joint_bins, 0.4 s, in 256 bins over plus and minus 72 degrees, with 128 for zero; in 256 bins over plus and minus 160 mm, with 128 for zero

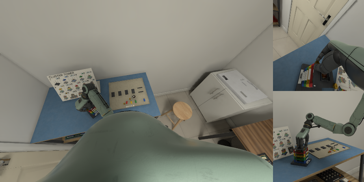R joints -29 20 87 36 -97 -70, 473 362 159, 0 -1 -100, -30 95 -1, 4, tips 19 39 149, 21 72 151, 8 52 88, -13 49 78. Torso joints 826. Base. Camera 98 -13 941, 52 -11 -85, -20 -98 0

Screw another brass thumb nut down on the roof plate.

122 112 151 104 153 185 0 129 131 127 129 126 127 128 128 124 128 128 125 128 128 128 128
